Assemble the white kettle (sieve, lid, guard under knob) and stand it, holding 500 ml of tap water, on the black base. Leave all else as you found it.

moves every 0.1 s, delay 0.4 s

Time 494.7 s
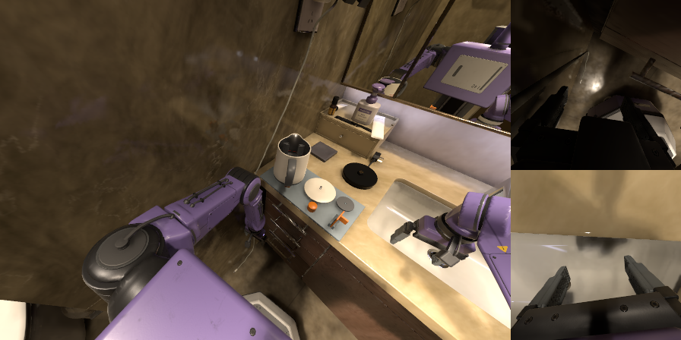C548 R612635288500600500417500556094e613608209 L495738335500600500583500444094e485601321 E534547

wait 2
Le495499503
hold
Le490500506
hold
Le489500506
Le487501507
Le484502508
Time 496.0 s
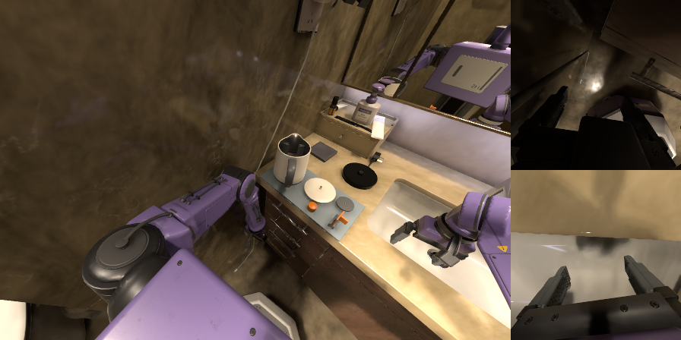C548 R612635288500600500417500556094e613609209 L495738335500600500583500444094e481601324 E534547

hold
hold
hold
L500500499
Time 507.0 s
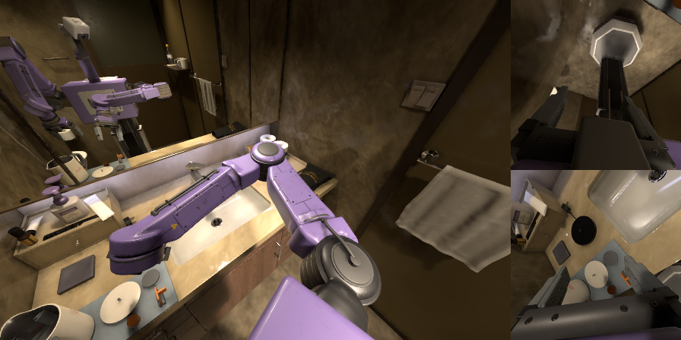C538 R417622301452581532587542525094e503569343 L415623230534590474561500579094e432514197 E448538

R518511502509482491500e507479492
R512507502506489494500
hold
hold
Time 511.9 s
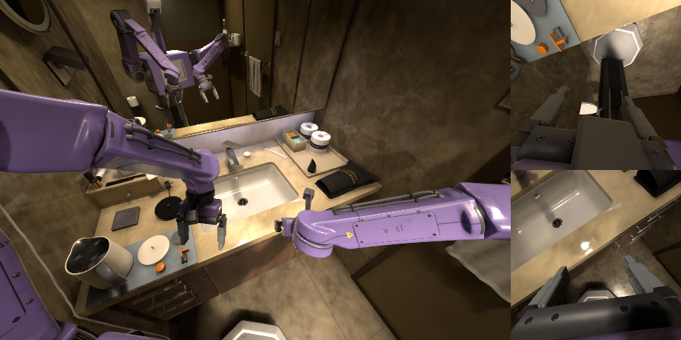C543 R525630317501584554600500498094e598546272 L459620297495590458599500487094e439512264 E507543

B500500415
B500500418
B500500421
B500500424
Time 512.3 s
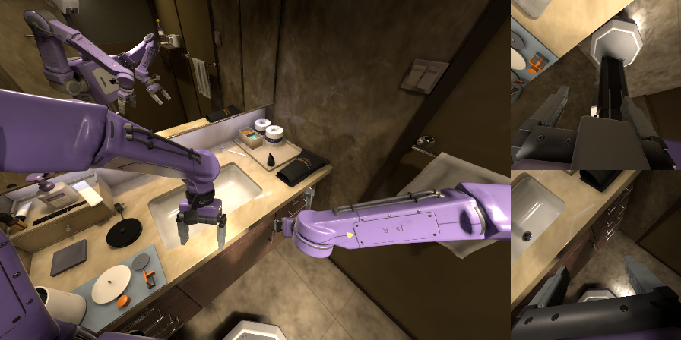C543 R525630317501584554600500498094e598546272 L459620297495590458599500487094e439512264 E507543

B500500429
B500500434
R499500500 B500500439
B500500443
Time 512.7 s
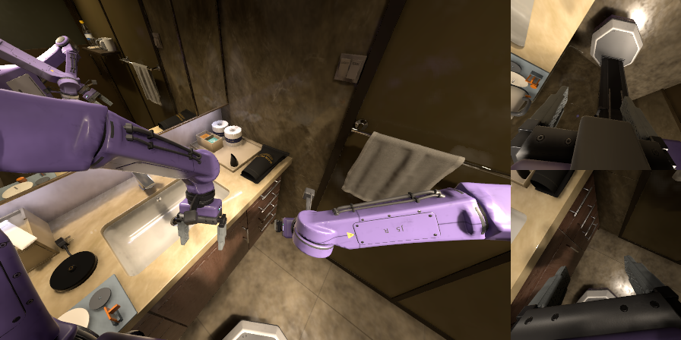C543 R525630317501584554600500498094e598546272 L459620297495590458599500487094e439512264 E507543

B500500449
B500500456
L499500499 B500500462
B500500468
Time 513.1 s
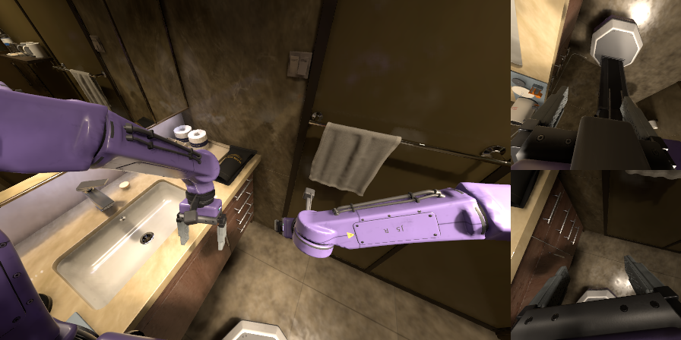C543 R525630317501584555600500498094e598546272 L459620297495590458599500487094e439512264 E507543

R499500500 B500500475
B500500482
R498500501 L499500500 B500500489
B501500495
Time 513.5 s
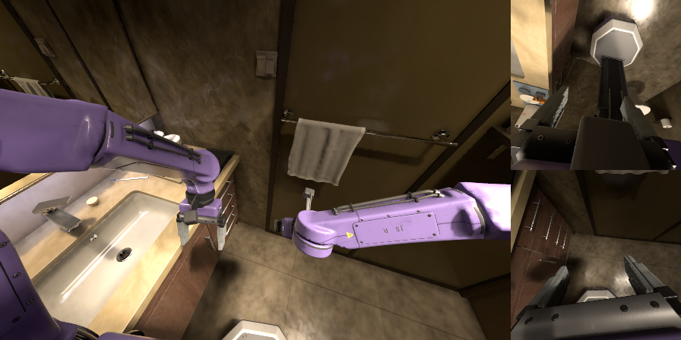C543 R525630317501584555600500498094e598546272 L459620297495590458599500487094e439512264 E507543

B507500500
R500500500 B519500501
L500501502500499500500 B533500501
B545500500
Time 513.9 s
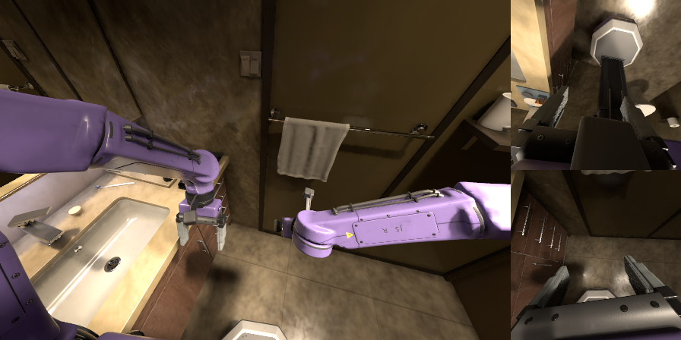C543 R525630317501584555600500498094e598546272 L459620296495590458599500487094e439512264 E507543

B554500500
B562500500
B566500500
B568500500
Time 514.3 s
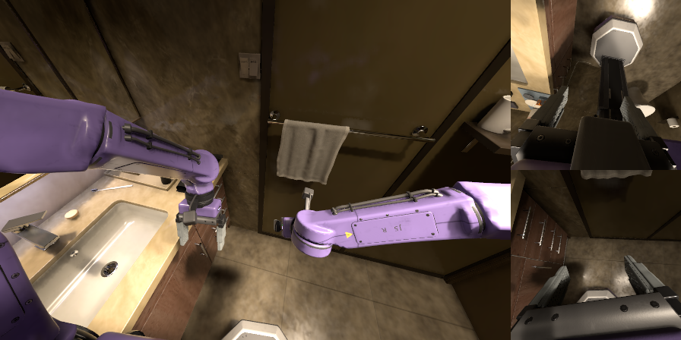C543 R525629318501583555600500498094e598546274 L459620297495591458599500487094e440512266 E507543

B567500500
B564500500
B557500500
B548500500
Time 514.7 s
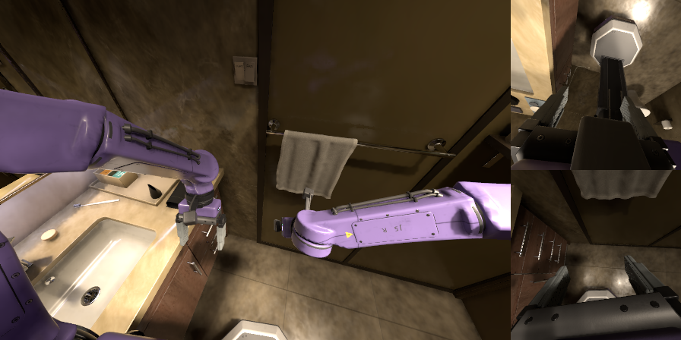C543 R525630317501584555600500498094e598546273 L459620297495591458599500488094e439512264 E507543

B537500500
B525500500
B512500500
B502500503
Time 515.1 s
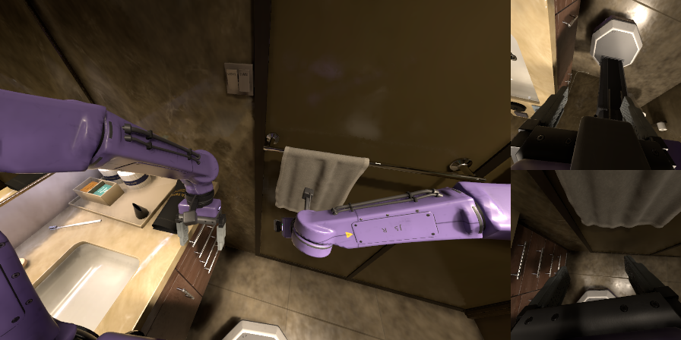C544 R525630317501584554600500498094e598546271 L458621296495590458599500488094e439512263 E507543

B499500508
B499500515
B500500522
B500500528
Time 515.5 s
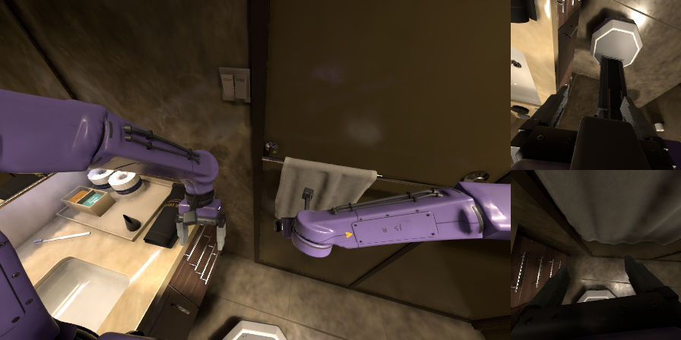C544 R525630317501584554600500498094e598546271 L458621296495590457599500488094e439512263 E507543

R499500501 L499500501 B500500534
B500500540
R499499499 B500500546
B500500552
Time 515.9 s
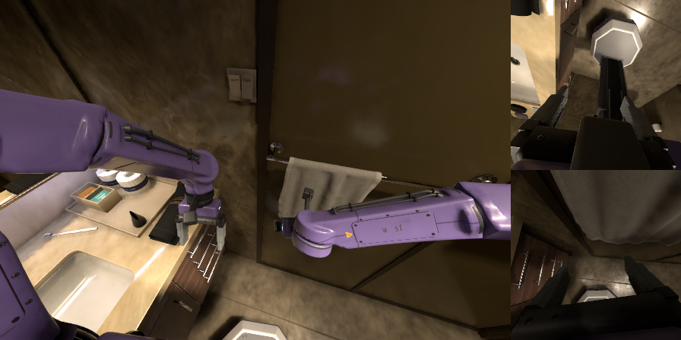C543 R525630317501584555600500498094e598546273 L458620297495591458599500488094e439512265 E507543

B500500557
B500500562
R499500500500499500500 B500500566
L499500499 B500500571
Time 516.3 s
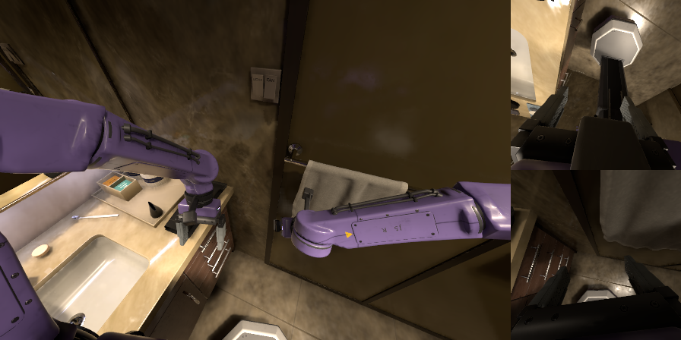C543 R525630317501584555600500498094e598546273 L458620297495591458599500488094e439512264 E507543

B500500575
B500500579
B500500581
B500500584
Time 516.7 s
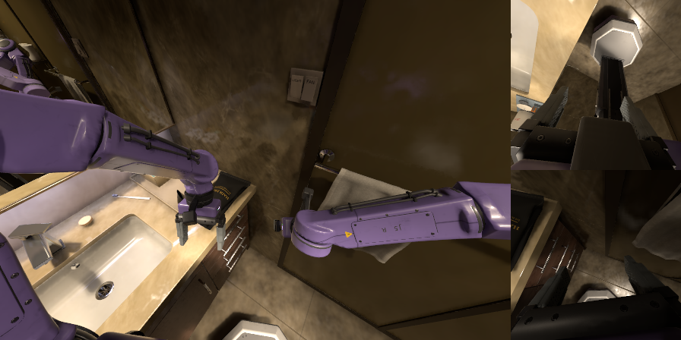C543 R525630317501584554600500498094e597546272 L458620296495591458599500488094e439512264 E507543

B500500587
B500500589
B500500590
R499500500 B500500591
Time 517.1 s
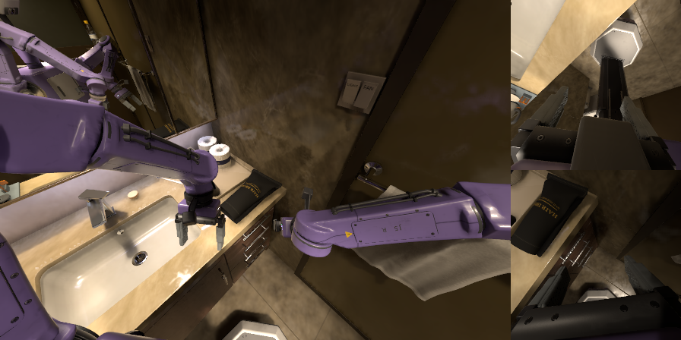C543 R524630317501584554600500499094e598546272 L458620296495591458599500488094e439512264 E507543

B500500592
B500500592
B500500591
B500500590
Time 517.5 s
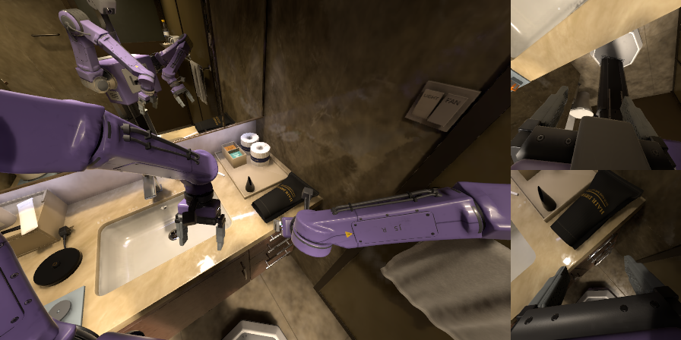C543 R524630317501584554600500499094e598546272 L458620296495591458599500488094e439512264 E507543

B500500588
B500500586
B500500584
B500500582
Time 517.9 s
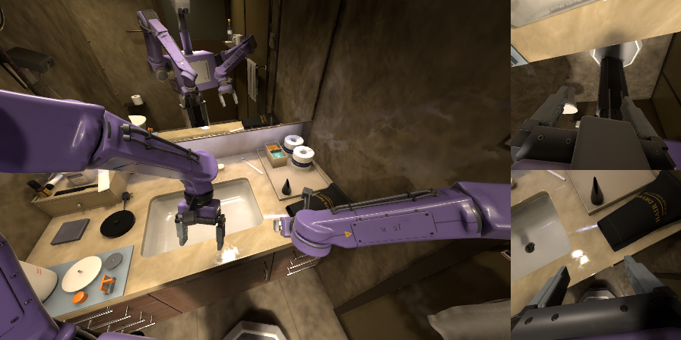C543 R524630317501584554600500499094e598546272 L458620296495591458599500488094e439512264 E507543

B500500578
B500500574
B500500570
R501500499 B500500565
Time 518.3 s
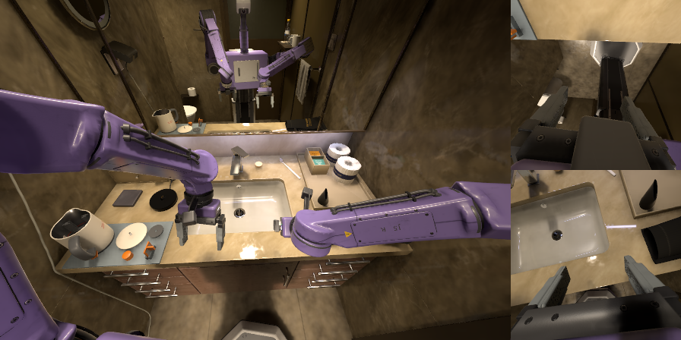C543 R524630317501584554600500499094e598546273 L458620296495591458599500488094e439512264 E507543

B500500560
B500500555
B500500550
B500500545
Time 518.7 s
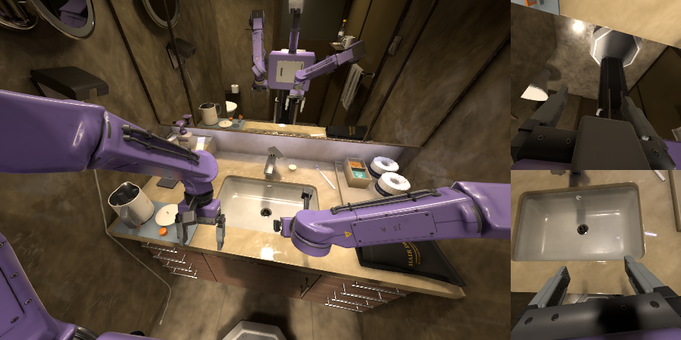C543 R524630317501584554600500499094e598546273 L458621296495591458599500488094e439512264 E507543

R501499500 B500500539
L501500500 B500500532
B500500526
B500500519
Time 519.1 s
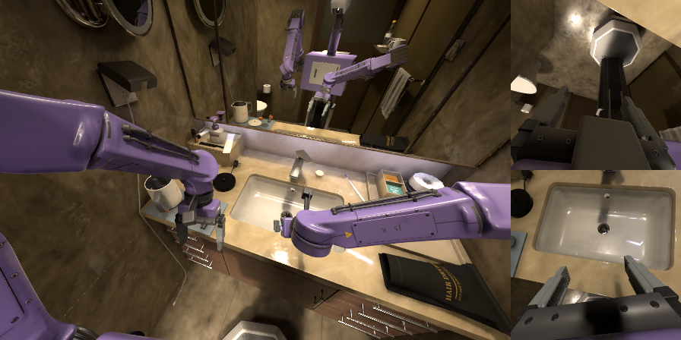C543 R524630317501584554600500499094e598546272 L458620296495591458599500488094e439512264 E507543

B500500513
R501500500500501500500 L501499500 B500500506
hold
hold
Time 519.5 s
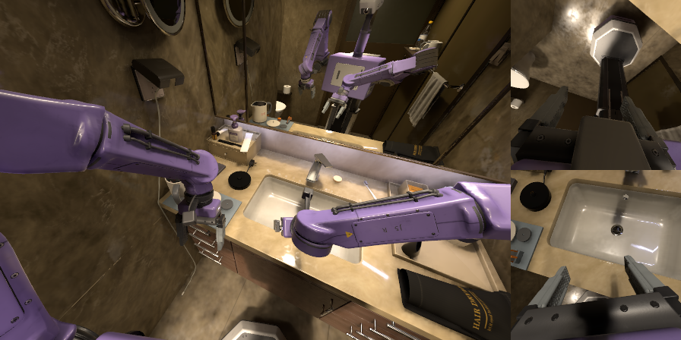C543 R525630317501584555600500499094e598546272 L458621296495591458599500488094e439512264 E507543

L500500500
hold
hold
L500500500
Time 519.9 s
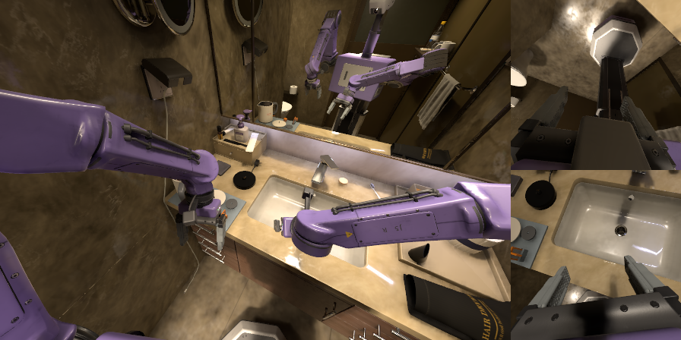C543 R525630317501584554600500498094e598546272 L459620296495591458599500488094e439512264 E507543

L500501503501498501500
L500504509503493504500e498502505
L499508518506486507500e496504510
L498513528510479511500e493507516
L497517537513472513500e492509520
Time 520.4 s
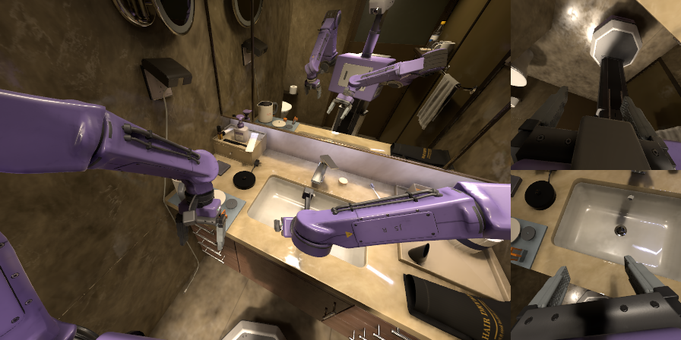C543 R525630317501584555600500498094e598546272 L458620297495591458599500488094e439512264 E507543

L498520545517466513500e491511524
L499522551519461512500e490513526
L499523554520458510500e489515527
L500523555521457508500e489517526
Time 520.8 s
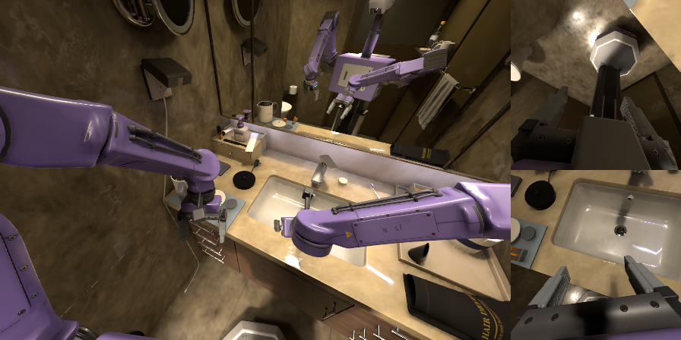C543 R525630317501584555600500498094e598546272 L458623303493593464599509505094e438513267 E507543

L500521554520459505500e490517524
L501519549518462502500e491516521
L501516542516467500500e492514518
L501512533513474499500e493512513
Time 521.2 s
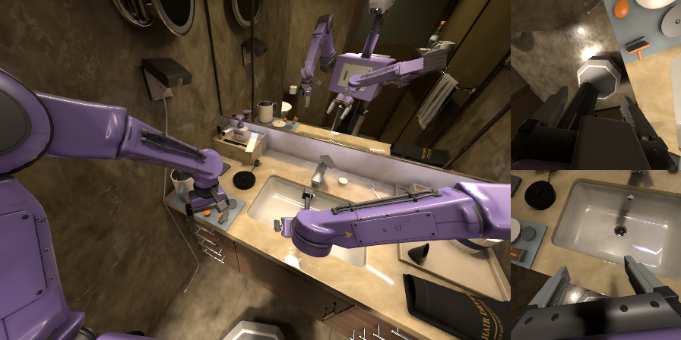C543 R525630317501584555600500498094e598546272 L458631319493598480585517550094e435517276 E507543

L501508522509482499500e495508508
L500504512505490499500
hold
hold
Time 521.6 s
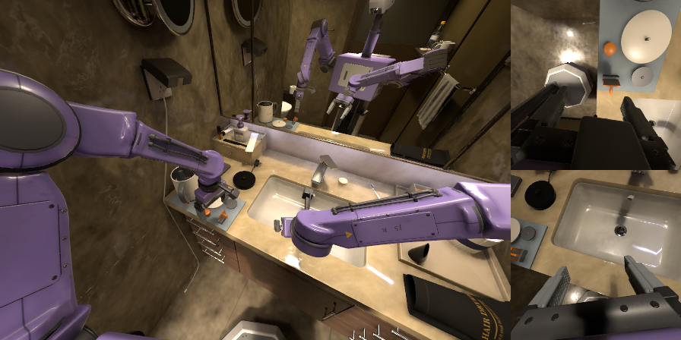C543 R525630317501584555600500498094e598546272 L458637335494600497556506583094e432523283 E507543

hold
L505505500500500500460
L510511499500500500460
L516520498500500500460
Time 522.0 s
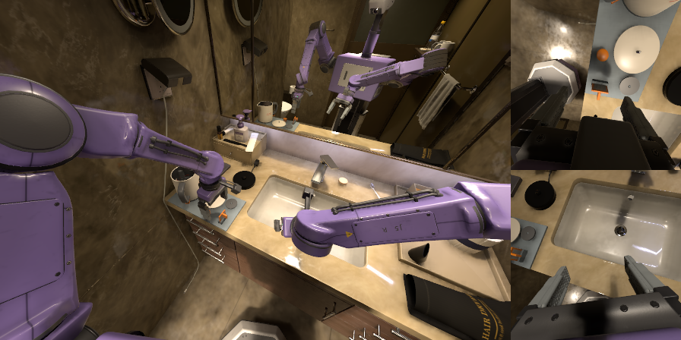C543 R525630317501584555600500498094e598546272 L458638339495600502545500589094e431525286 E507543

L519524498500501499476
L517525498
L513522499
L508519499
